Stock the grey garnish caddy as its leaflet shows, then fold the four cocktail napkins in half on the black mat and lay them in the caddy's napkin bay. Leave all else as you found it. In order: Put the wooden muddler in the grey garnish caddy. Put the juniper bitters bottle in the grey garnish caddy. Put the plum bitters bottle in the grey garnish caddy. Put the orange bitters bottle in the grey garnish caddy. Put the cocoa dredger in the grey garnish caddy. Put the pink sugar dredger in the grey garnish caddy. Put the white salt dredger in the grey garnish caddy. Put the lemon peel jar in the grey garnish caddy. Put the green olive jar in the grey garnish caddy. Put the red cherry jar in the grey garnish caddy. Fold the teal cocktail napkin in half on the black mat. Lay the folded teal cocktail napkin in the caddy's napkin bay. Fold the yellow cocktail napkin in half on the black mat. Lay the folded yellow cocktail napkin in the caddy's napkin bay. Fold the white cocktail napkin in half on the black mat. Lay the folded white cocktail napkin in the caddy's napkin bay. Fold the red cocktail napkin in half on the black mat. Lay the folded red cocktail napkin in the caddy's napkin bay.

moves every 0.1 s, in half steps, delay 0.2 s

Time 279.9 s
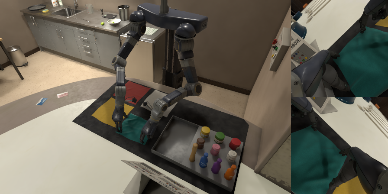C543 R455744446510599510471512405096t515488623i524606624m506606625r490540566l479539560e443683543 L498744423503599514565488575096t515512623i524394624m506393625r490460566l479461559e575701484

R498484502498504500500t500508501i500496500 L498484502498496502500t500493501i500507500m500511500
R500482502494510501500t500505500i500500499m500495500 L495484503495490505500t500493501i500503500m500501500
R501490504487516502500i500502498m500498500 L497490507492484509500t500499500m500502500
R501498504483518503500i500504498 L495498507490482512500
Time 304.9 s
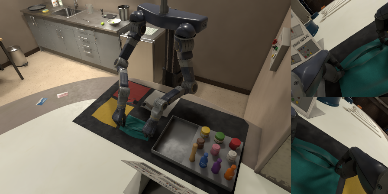C543 R454746443510599492452498412000t515533624i518546624m506545563r490543556l478542551e446689547 L495746423488599504550502586000t516468624i517454624m506455563r490457556l478458551e571707497

hold
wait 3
R500500502 L502500502
R499496504 L502494502
R499488504t502523492 L502486502
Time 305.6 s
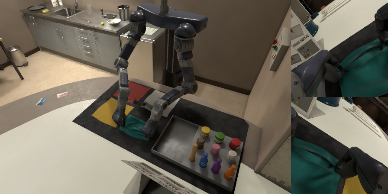C543 R455746443510599492452498412000t515533624i518546624m506545563r490543556l478542551e446689547 L495746423488599504550502586000t516468624i517454624m506455563r490457556l478458551e571707497

R501480506 L501480504
R504472509 L502474509
R506470511 L504470511
R506470513 L506470511
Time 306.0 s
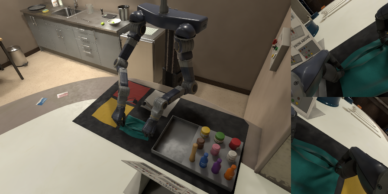C543 R455744443510599492452498412000t515534624i518546624m506545563r490543556l478542551e445689549 L495744423488599504550502586000t516468624i517454624m506455563r490457556l478458551e571707497

R507472516 L506472513
R507472516 L508474514
R507474518 L507474516
R508476520 L507474518
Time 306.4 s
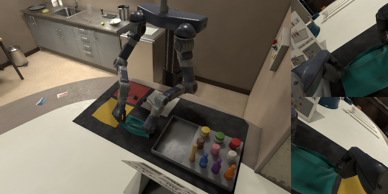C543 R456738445510599492452498412000t515534624i518547624m506545563r490543556l478542551e444689550 L496738425488599504550502586000t516468624i517454624m506455563r490457556l478458551e571707497

R512478523 L508476520
R512478523 L510478522
R512480525 L512480523
R512482525 L512482523
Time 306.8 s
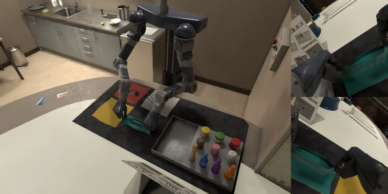C543 R458732450510599492452498412000t515534624i518547624m506545563r490543556l478542551e443691553 L498732428488599504550502587000t516468624i517454624m506455563r490457556l478458551e571708501

R512482525e492500509 L510482520
R510486520 L509484518
R508490514 L508488514e504500501
R504494509
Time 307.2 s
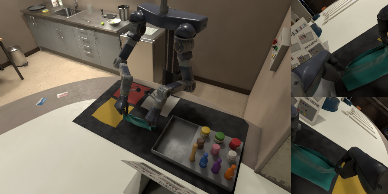C543 R461728454510599492452498412000t515534624i518547624m506545563r490543556l478542551e442692556 L500728433488599504550503587000t516468624i517454624m506455563r490457556l478458551e570709505

L501498504
R502498502502498500500
hold
R500498502500500500500
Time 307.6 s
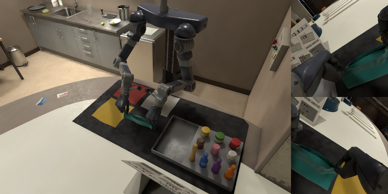C543 R461728455510599492452498412000t515534624i518547624m506545563r490543556l478542551e442692556 L501727434488599504550502587000t516468624i517454624m506455563r490457556l478458551e570709505

hold
hold
hold
Rt502523492
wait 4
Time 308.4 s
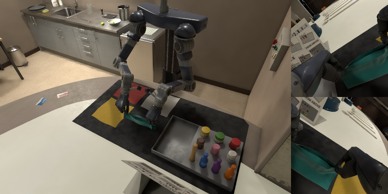C543 R461728455510599493453499412000t515534624i518547624m506545563r490543556l478542551e442692556 L501727434488599504550502586000t516468624i517454624m506455563r490457556l478458551e570709505

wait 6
R501494504 L502492502
R501486504 L502484502
R500476502 L500476502
R500470500 L500472502
R498470498 L498470500
R497472493 L497470493
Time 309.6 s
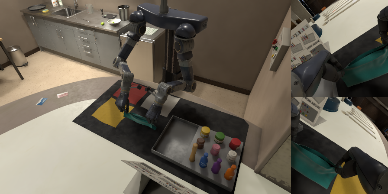C543 R461724455510599493453499412000t515534624i518547624m506545563r490543556l478542551e442691555 L501724434488599504550502587000t516468624i517454624m506455563r490457556l478458551e572708502

R494474487 L494474487
R493476482 L491480482
R492482480 L490484480
R492486478 L490486478
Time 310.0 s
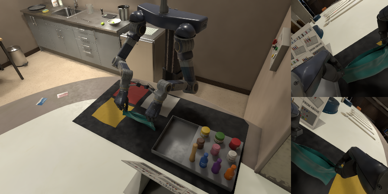C543 R460718453510599493453499412000t515534624i518547624m506545563r490543556l478542551e441688551 L500718431488599504550502586000t516468624i517454624m506455563r490457556l478458551e573705493

R491488482 L492488480
R494490487 L493492484
R496492491 L494494491
R495494493 L495494495
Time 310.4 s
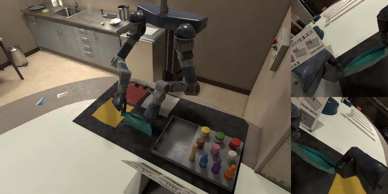C543 R459716448510599493453499412000t515534624i518547624m506545563r490543556l478542551e441685548 L498716426489599504550502586000t516468624i517454624m506455563r490457556l478458551e573703487

hold
L500498502
hold
hold
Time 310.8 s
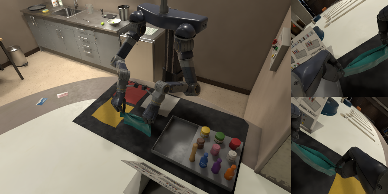C543 R458715446510599493453499412000t515534624i518547624m506545563r490543556l478542551e441684546 L497715424488599504550502586000t516468624i517454624m506455563r490457556l478458551e573702485

hold
hold
hold
R499498504
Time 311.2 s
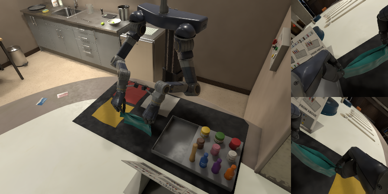C543 R458715446510599493453499412000t515534624i518547624m506545563r490543556l478542551e441684546 L497715424488599504550502586000t516468624i517454624m506455563r490457556l478458551e573702485

hold
hold
hold
hold
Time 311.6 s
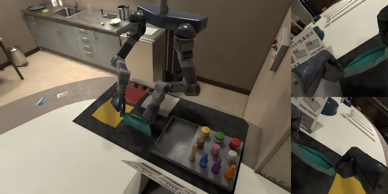C543 R458715446510599493453499412000t515534624i518547624m506545563r490543556l478542551e441684546 L497715424488599504550502586000t516468624i517454624m506455563r490457556l478458551e573702485

hold
hold
hold
hold
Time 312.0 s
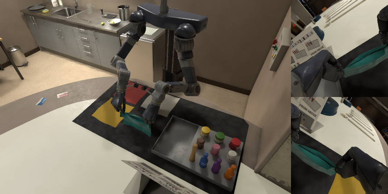C543 R458715446510599493453499412000t515534624i518547624m506545563r490543556l478542551e441684546 L497715424488599504550502586000t516468624i517454624m506455563r490457556l478458551e573702485

hold
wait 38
R502502509 L502502509
R505508515 L508506514
R510512522 L510512520
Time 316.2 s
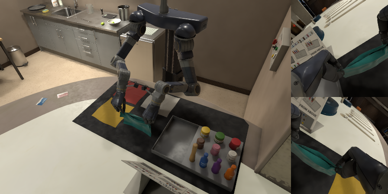C543 R458715446510599493453499412000t515534624i518547624m506545563r490543556l478542551e441684546 L497715424488599504550502586000t515468624i517454624m506455563r490457556l478458551e573702485

R514514525 L511516527e505510529
R513518527 L513516527
R511520527 L513518527
R513520527e500514520 L513520527
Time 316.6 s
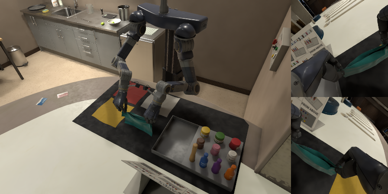C543 R460719451510599493453498412000t515534624i518547624m506545563r490543556l478542551e441688551 L500719429488599504550502586000t515468624i517454624m506455563r490457556l478458551e574705493

R511520527 L514520525
R511520527 L514520525
R514520525 L513520527
R514518525 L513520527
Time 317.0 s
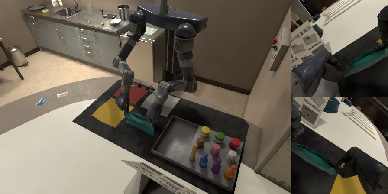C543 R463723456510599493453499412000t515534624i518547624m506545563r490543556l478542551e442690554 L502723434488599504550502587000t515468624i517453624m506455563r490457556l478458551e572708501

R514520525 L514520525500500498500
R512520525 L512520525
R512522525 L512520525
R512522523 L512522525
